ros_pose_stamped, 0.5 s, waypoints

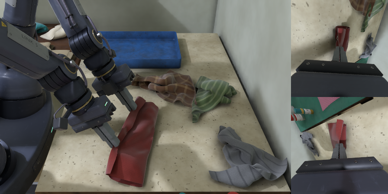R 396 -105 71, 52 -11 -85, -83 18 -53, 2. L 435 45 70, 52 -11 -85, 83 -17 53, 2. Base. Camera 483 -653 611, -1 81 -59, 100 1 0
right_pose: {position: {x: 0.3962, y: -0.1054, z: 0.0710}, orientation: {x: -0.604, y: 0.746, z: -0.215, w: 0.177}}
right_gripper: {position: 0.0020}
left_pose: {position: {x: 0.4353, y: 0.0446, z: 0.0698}, orientation: {x: 0.745, y: 0.607, z: 0.173, w: 0.216}}
left_gripper: {position: 0.0020}
base: {forward: 0.0000, left: 0.0000, turn_left: 0.000}

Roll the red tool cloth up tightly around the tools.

right_pose: {position: {x: 0.3717, y: -0.1032, z: 0.0380}, orientation: {x: -0.590, y: 0.733, z: -0.264, w: 0.213}}
right_gripper: {position: 0.0029}
left_pose: {position: {x: 0.4159, y: 0.0484, z: 0.0382}, orientation: {x: 0.735, y: 0.588, z: 0.212, w: 0.264}}
left_gripper: {position: 0.0029}
